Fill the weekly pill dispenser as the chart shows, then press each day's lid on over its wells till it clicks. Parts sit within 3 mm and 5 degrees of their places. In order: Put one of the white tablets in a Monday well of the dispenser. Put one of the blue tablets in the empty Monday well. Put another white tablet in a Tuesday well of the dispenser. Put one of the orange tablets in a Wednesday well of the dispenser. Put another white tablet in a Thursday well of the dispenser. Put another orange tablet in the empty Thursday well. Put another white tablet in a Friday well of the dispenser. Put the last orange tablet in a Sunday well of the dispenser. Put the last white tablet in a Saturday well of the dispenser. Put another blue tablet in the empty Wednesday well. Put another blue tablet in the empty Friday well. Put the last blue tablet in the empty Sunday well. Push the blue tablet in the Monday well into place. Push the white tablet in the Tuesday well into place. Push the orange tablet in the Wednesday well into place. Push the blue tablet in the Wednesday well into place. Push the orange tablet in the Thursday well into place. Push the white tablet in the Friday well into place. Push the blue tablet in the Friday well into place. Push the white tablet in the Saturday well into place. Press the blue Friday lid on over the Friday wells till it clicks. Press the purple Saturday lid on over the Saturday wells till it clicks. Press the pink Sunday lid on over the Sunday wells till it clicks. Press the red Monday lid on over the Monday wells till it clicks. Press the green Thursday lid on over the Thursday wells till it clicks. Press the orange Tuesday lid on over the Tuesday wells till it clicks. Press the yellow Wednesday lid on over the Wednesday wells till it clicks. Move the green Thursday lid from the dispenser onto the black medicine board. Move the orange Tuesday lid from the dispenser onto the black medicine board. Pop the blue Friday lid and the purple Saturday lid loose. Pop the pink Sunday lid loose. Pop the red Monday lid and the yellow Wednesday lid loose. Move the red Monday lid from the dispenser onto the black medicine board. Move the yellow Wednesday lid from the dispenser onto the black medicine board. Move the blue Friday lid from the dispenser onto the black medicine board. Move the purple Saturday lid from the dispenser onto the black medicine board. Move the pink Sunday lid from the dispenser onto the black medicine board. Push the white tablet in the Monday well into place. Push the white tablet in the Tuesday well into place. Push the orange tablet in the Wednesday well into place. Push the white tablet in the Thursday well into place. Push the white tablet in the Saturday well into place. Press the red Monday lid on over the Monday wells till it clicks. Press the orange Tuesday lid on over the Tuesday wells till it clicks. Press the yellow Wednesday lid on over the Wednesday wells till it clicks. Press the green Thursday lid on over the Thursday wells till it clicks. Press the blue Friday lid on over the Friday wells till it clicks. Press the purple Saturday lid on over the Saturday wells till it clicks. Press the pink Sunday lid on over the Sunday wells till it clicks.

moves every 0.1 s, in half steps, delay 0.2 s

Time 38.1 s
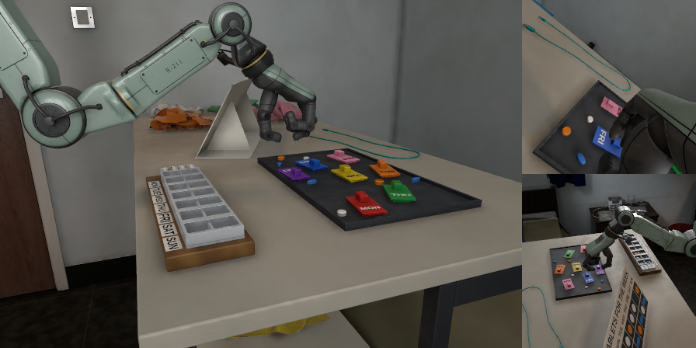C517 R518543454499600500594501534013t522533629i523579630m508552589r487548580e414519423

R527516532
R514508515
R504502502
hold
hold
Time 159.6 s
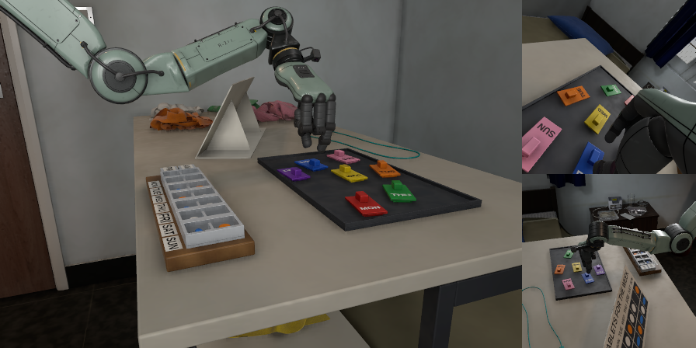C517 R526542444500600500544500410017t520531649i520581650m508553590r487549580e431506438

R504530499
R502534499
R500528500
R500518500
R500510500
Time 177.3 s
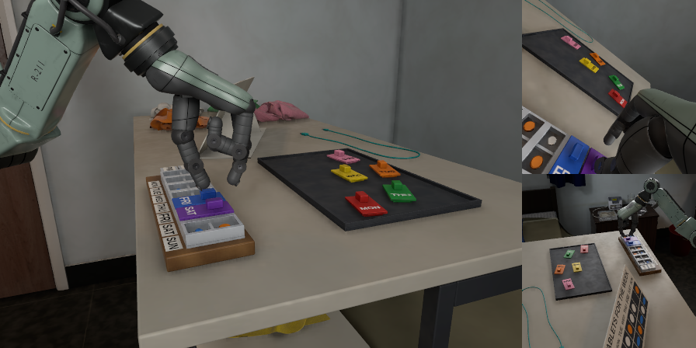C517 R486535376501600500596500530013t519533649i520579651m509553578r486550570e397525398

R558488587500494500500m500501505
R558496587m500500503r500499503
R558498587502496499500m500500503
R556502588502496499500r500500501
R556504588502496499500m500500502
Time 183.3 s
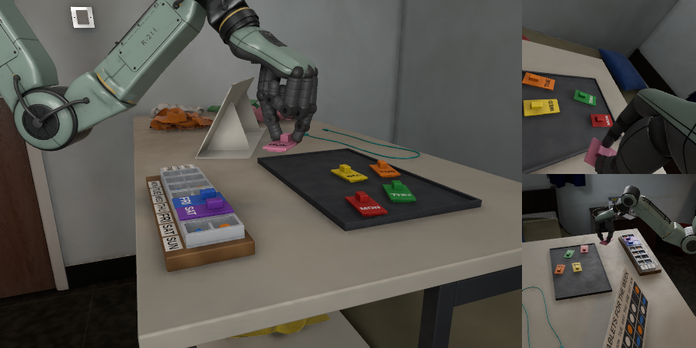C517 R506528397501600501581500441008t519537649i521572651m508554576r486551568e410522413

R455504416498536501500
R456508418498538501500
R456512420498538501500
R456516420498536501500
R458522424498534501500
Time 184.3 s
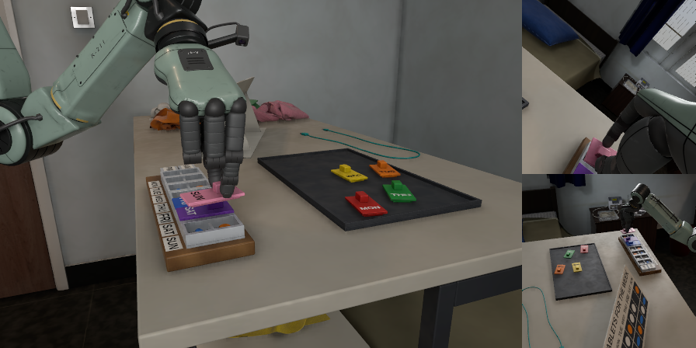C517 R485537360500600500535500406008t519537649i521572651m508554576r486551568e400525405

hold
hold
R500516500500504500500
R502530499500510500500
R502528499
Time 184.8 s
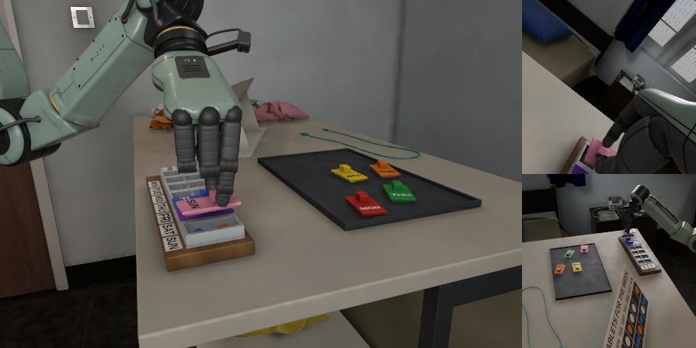C517 R485538360500600500533500406008t519537649i521572651m508554576r486551568e399526405

R502518499
R500512500
R500510500
R500516500
R500522500
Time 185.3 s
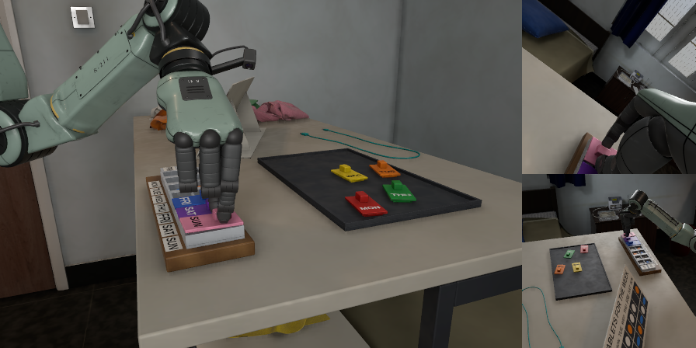C517 R485543360501600500530500405005t519538649i522568649m508554576r486551568e398526406

R500526500
R500530500
hold
hold
R500520503
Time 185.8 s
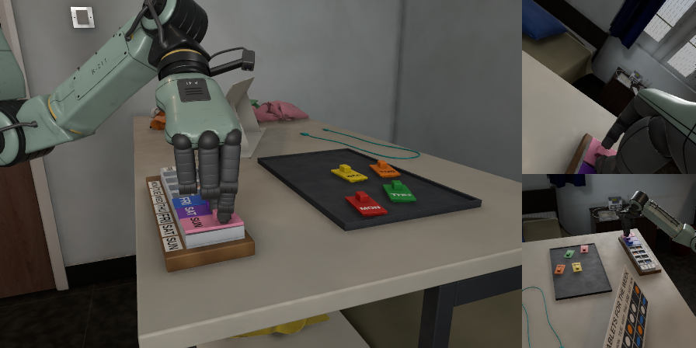C517 R485543360502600499529499404005t519536649i522567649m508554576r486551568e397526406

R500512503
R501504502
R501498502
hold
hold
hold
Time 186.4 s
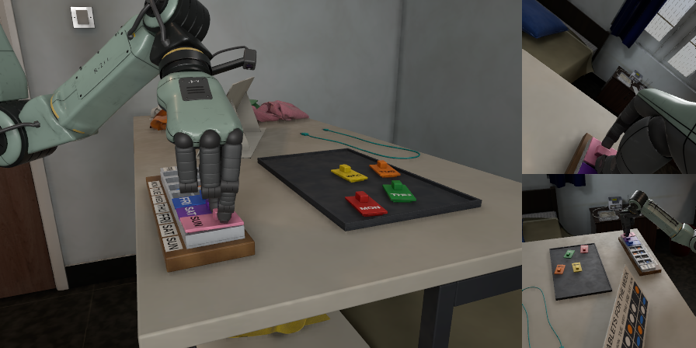C517 R486543360500600500530500404005t519537649i522568649m508554576r486551568e398526406

R500492500
R500486500
R497490500500504503500t502515496i502488496
R497498500500510503500
R500506500
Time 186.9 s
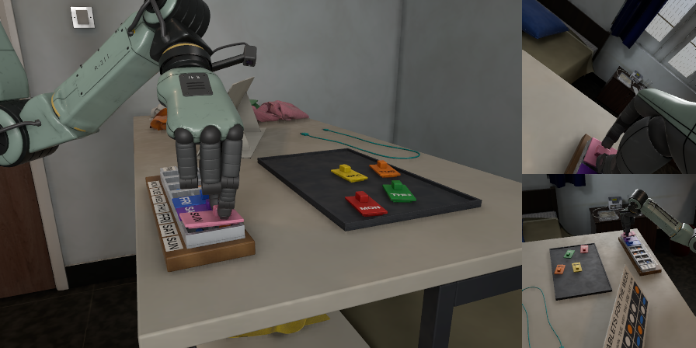C517 R485541360500600500529500404002t519540648i522568649m508554576r486551568e399526406

R500512500
R498514501
R500514500
R500516500
R500524500
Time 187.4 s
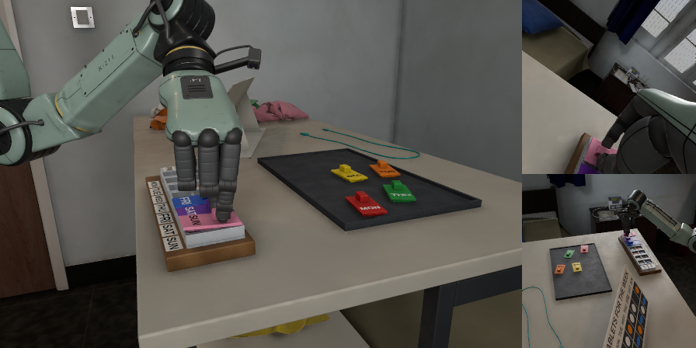C517 R485543360500600500526500403002t519540648i522568650m508554576r486551568e399526406

R500528500
R500532500
hold
hold
R500524500
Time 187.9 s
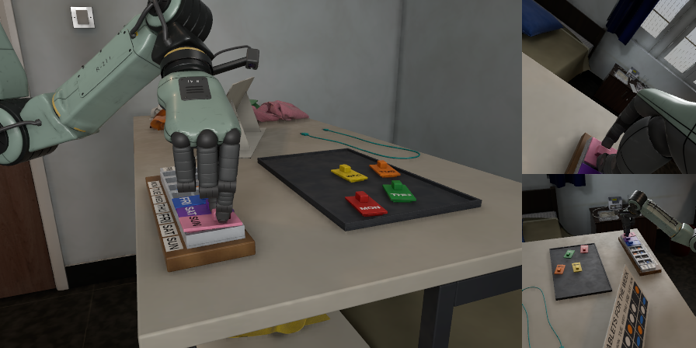C517 R485543360501600500525500403002t518540648i522568649m508554576r486551568e399526406

R500514500
R500506500
R500500500
hold
hold
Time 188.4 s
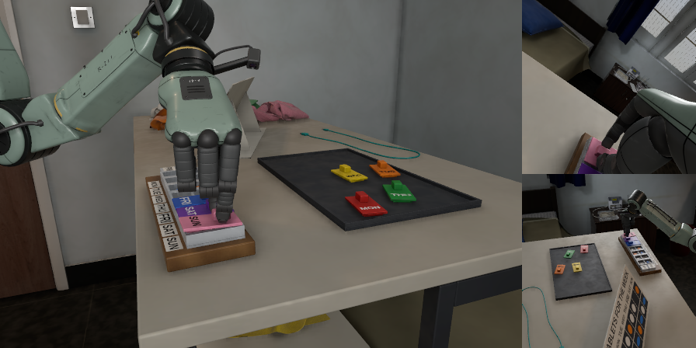C517 R485543360499600500526500403002t519540648i522568650m508554576r486551568e400526406

R500504500
R500510500
R500522500
R500532500
R500540500
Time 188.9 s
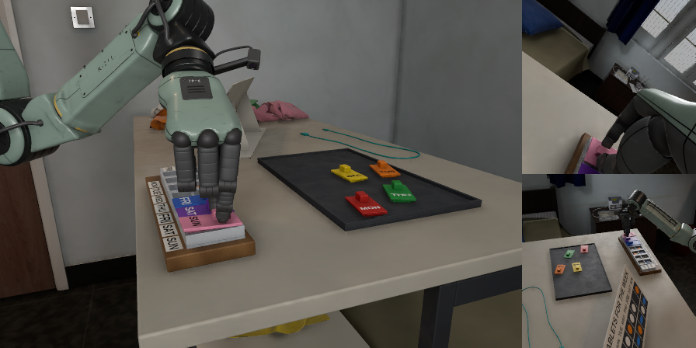C517 R485543360500600500526499403002t518540648i522568650m508554576r486551568e399526406

R500546500
R500546500501500504500
R500544500
R501532502
R501518502
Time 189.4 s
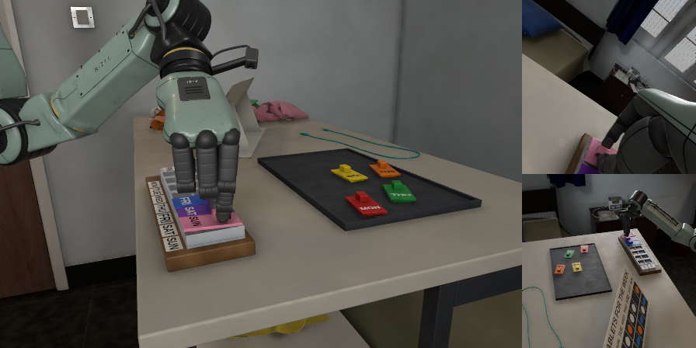C517 R485543360502600500525500403002t518540648i522567649m508554576r486551568e399526406

R498508501
R498502501
R498500501
hold
hold
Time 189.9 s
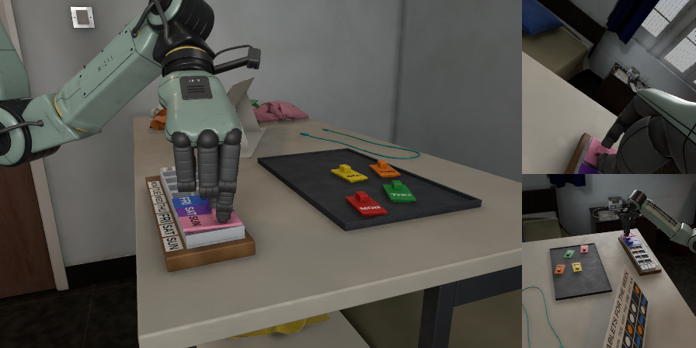C517 R485543360499600500525500403002t519540648i522568650m508554576r486551568e400526406

R500504500
R500512500
R500526500
R500542500
R500550500
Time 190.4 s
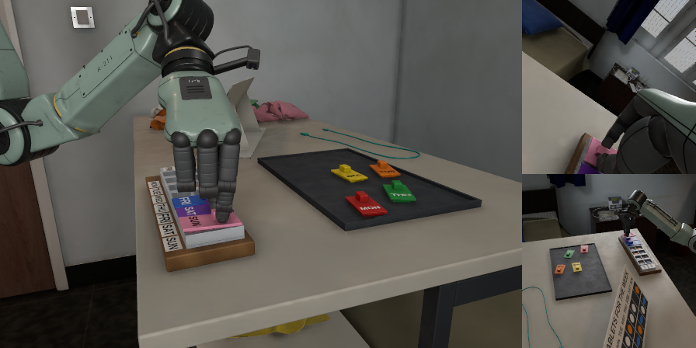C517 R485543360500600500525500403002t519540648i522568649m508554576r486551568e399526406

R500558500
hold
R500554500
R500540500
R500522500
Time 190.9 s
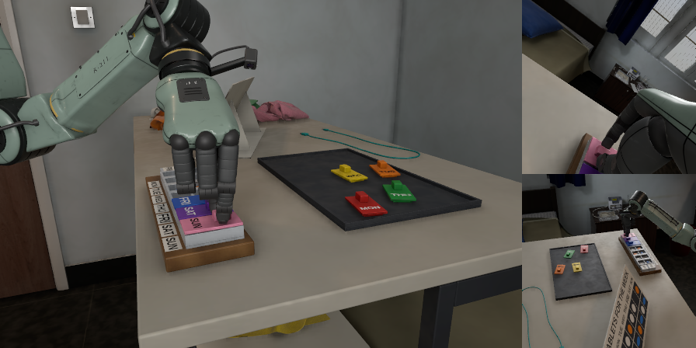C517 R485543360502600501525500403002t519540648i522567649m508554576r486551568e399526406

R500508500
R498500501
R498498501
hold
hold
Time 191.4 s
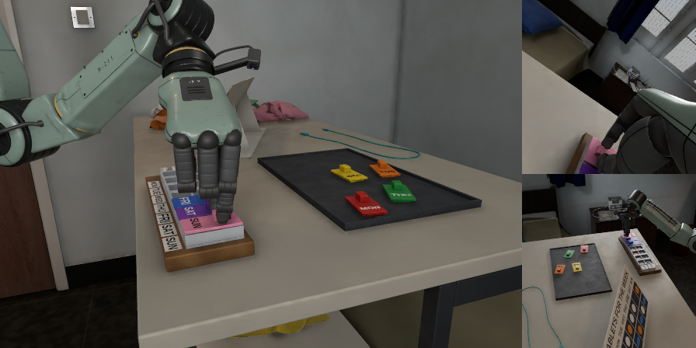C517 R485543360499600500525500403002t519540648i522568650m508554576r486551568e399526406

R500500500t501508498i501494498
Rt500499500i500499500
Ri500501500
Rt500499500
R500490500i500501500
R502478503500498500500t500499500i500501500
R516476511500486497500t500495500i499505500m500500501r500500501
R532480518502472493500i499508500m500501504r500498505
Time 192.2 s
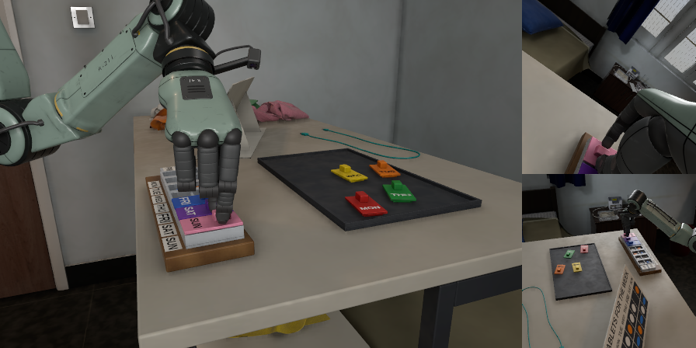C517 R485541360499600500526500403005t519538649i522569650m508554576r486551568e400525406

R540484522504466492500t501496500i499508500m500498508r500499506
R541488524504464492500m500496507r500499506
R542494525504464492500m500498507r500499506
R544496524504466492500m499500506r500499505
R544498524507466492500r500499504
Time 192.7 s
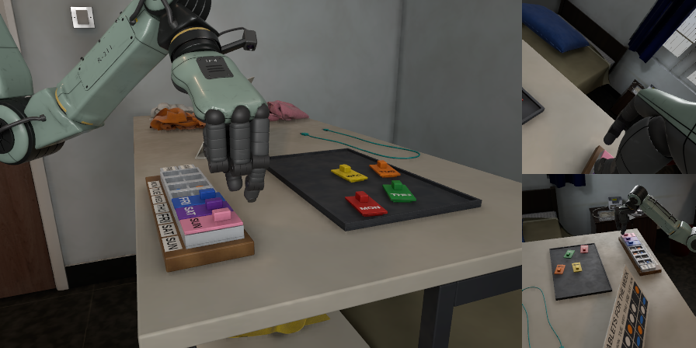C517 R496537366505600503554500416013t519533649i521578650m508551585r486550575e402525405

R544498524507464492500
R544500524507464492500
R544500524508464494500r500500501
R543500522508466494500
R544502524508466494500
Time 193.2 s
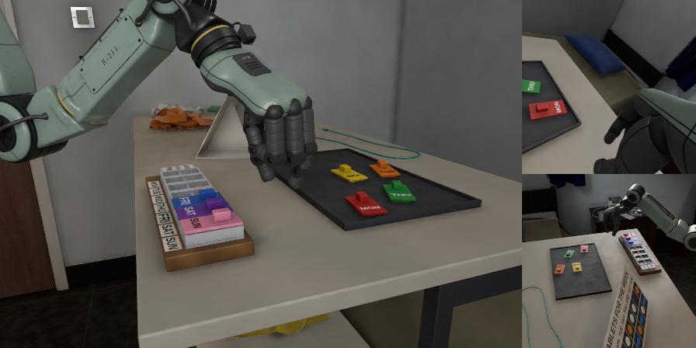C517 R507536373508599510577500436013t519533649i521579650m508552589r486549579e406523402

R547504524508464494500
R546504523508464497500
R546504523508466497500
R544506524509466495500
R544508524510464497500
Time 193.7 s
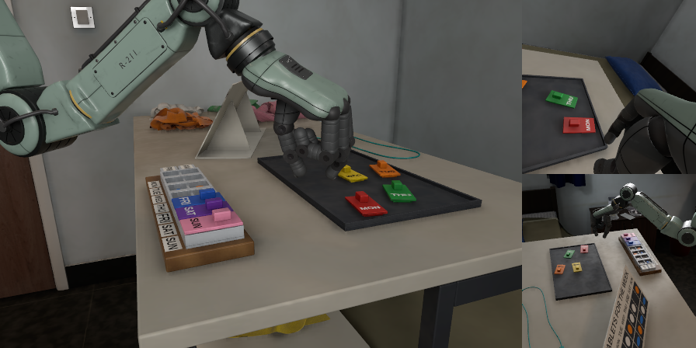C517 R521537380506598520595501469013t519533649i521579650m508552589r486549580e414519398

R546508523509464498500
R546510523509466498500
R544512521509466498500
R540514519509470498500
R531514517507476499500
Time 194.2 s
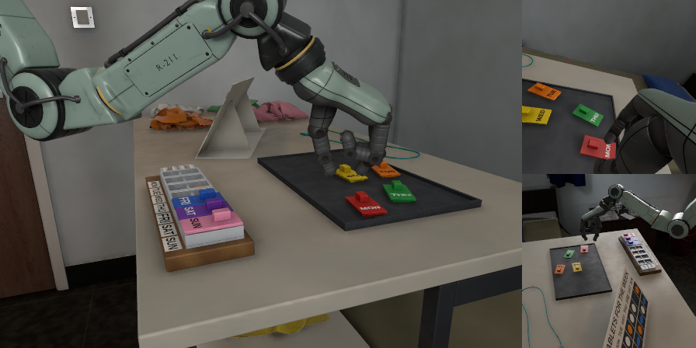C517 R533539387499596529600501502013t519533649i521579650m508552589r486549580e426511393

R515510509504486499500
R504504502
R500500500
R500500500500500500500
hold
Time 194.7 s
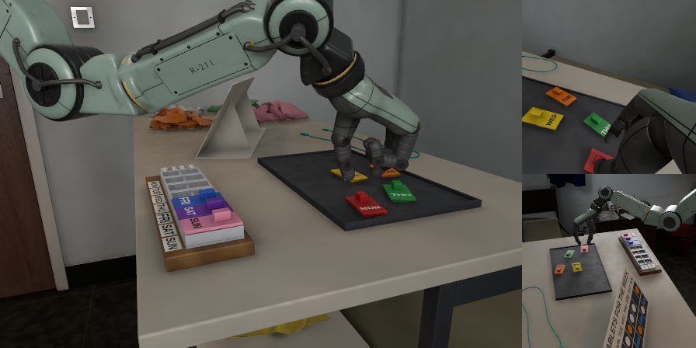C517 R537541390496595532599500514013t519533649i521579650m508552589r486549580e431506391

hold
R501518502
R501532502
R500534503
R500528500
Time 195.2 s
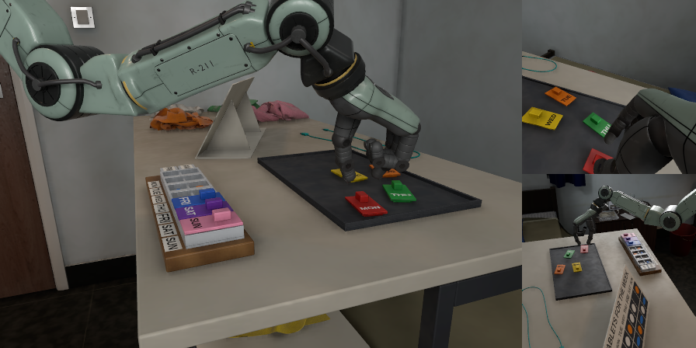C517 R538544390495594532599500514013t519533649i521579650m508552589r486549580e431506391

R500520500
R500512500
hold
hold
R500500500
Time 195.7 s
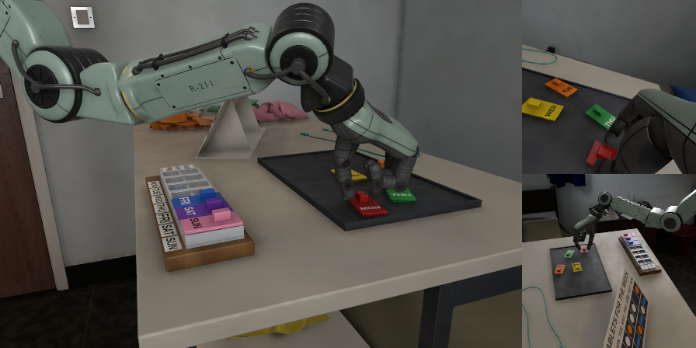C517 R538550390495594532599500514013t519533649i521579650m508552589r486549580e431507391

hold
Rt500502500
Rt500505500i500496500
Rt500505500
Rt500505500
Rt500504500i500496500
Rt500504500i500496500
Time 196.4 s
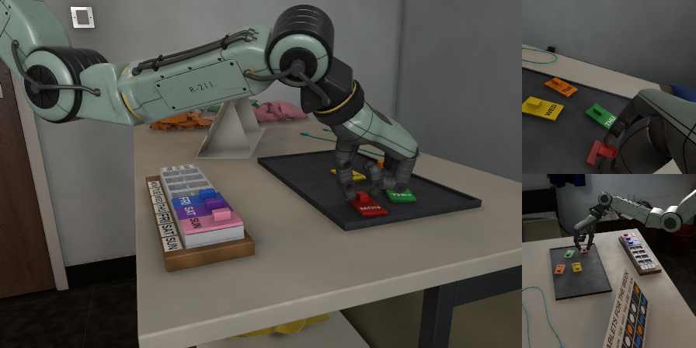C517 R538550390495595532599500514007t520537649i521576650m508552589r486549580e431507391

Rt500502499i500498499
Rt501506498i501495498m500500498r500500498
R500498500t500508498i501493498m501500496r500500496
R500488500t501509498i501492499
R496478501498502501500t501510497i501492498m500500496r500500496
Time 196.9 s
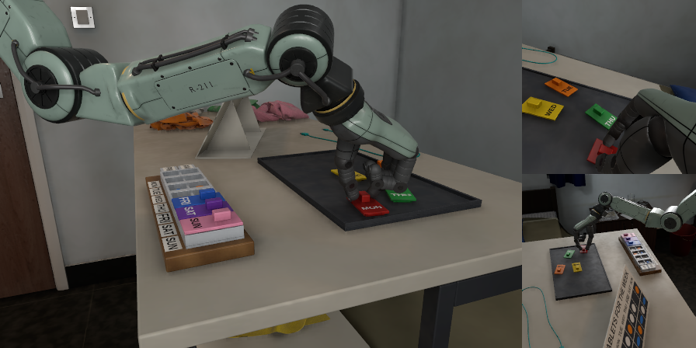C517 R538550390495595532599500514003t520540648i521573649m508552588r486549579e431507391

R479474509498512501500t502511497i501491497m500500496r500500497
R458474518500524500500t502513497i501490497m500500496r500500497
R442476523500530500500t503514496m500500496r500501497
R436478525500534500500t503515496i502489497m500500496r500501497
R431482528500536500500t503516495i502487496r500501497
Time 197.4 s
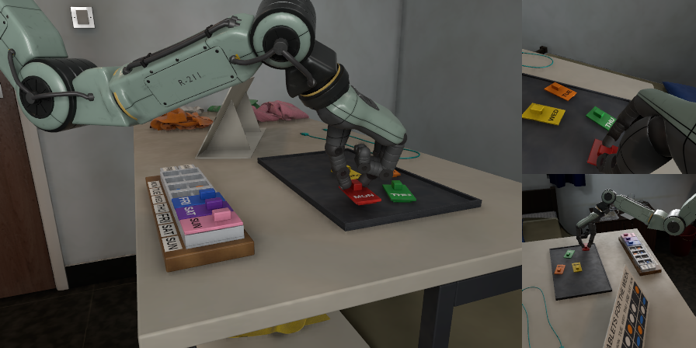C517 R530543393501595532600500499002t518541649i521571650m508553581r486549573e421515396

R429486530501536502500t504517495m500501497r500501497
R428486531501536502500
R427486529501538502500
R427488529501538502500m500501498r500501499
R425490531501536502500
